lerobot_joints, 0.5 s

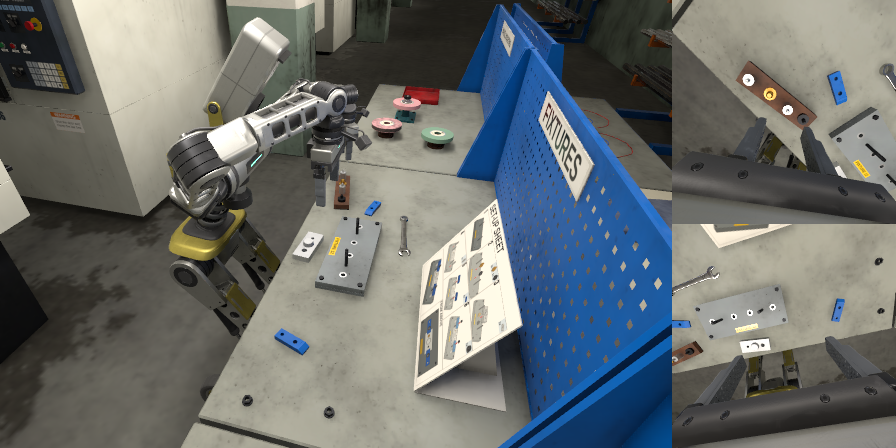R joints 145 38 -112 99 -47 98 -124, 369 -163 326, 0 0 -100, 0 -100 0, 110. L joints 145 84 -124 128 -73 102 -98, 301 331 177, 1 -1 -100, 61 -80 1, 49. Torso joints 331. Base. Camera 574 -933 797, -19 79 -59, 97 24 2
{"right_j1.pos": 145.0, "right_j2.pos": 37.8, "right_j3.pos": -112.5, "right_j4.pos": 99.2, "right_j5.pos": -46.8, "right_j6.pos": 97.8, "right_j7.pos": -124.2, "right_grip.pos": 100, "left_j1.pos": 145.0, "left_j2.pos": 83.8, "left_j3.pos": -124.5, "left_j4.pos": 128.3, "left_j5.pos": -72.9, "left_j6.pos": 101.9, "left_j7.pos": -98.0, "left_grip.pos": 45, "t1.pos": 330.8, "forward.pos": 0.0, "left.pos": 0.0, "turn_left.pos": 0.0}

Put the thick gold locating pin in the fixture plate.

{"right_j1.pos": 144.9, "right_j2.pos": 37.8, "right_j3.pos": -112.5, "right_j4.pos": 99.4, "right_j5.pos": -46.8, "right_j6.pos": 97.7, "right_j7.pos": -124.1, "right_grip.pos": 100, "left_j1.pos": 126.4, "left_j2.pos": 96.0, "left_j3.pos": -123.2, "left_j4.pos": 131.7, "left_j5.pos": -90.7, "left_j6.pos": 94.4, "left_j7.pos": -98.4, "left_grip.pos": 45, "t1.pos": 331.9, "forward.pos": -0.1, "left.pos": 0.0, "turn_left.pos": 0.0}
